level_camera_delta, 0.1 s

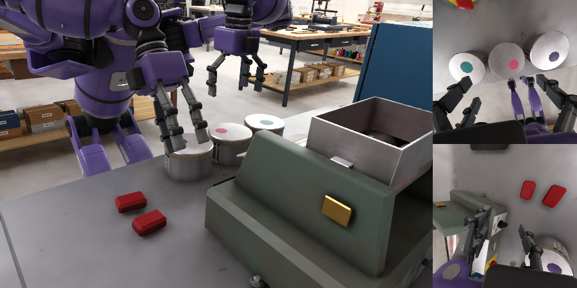R -56 269 554, 34 84 -41, -53 54 65, 70. L 58 247 825, 0 100 0, -77 0 -64, 128. Camera 429, 3 44 90, 100 -6 0

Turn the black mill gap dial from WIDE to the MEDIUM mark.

R483479515500500501504 L500500500500500500500
